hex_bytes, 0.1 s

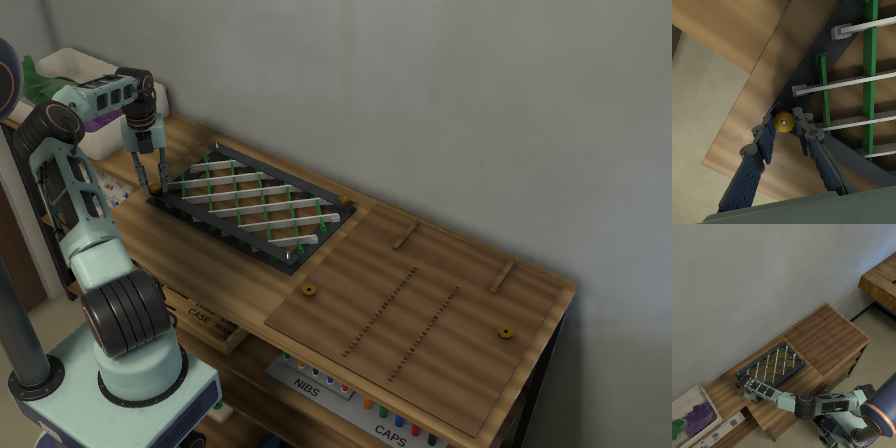R -442 1092 1341, -1 100 0, 97 1 26, 28. Base. Camera 1147, 0 67 74, 100 0 0

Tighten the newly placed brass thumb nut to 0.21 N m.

8008008007FB8006C7B8D800800800
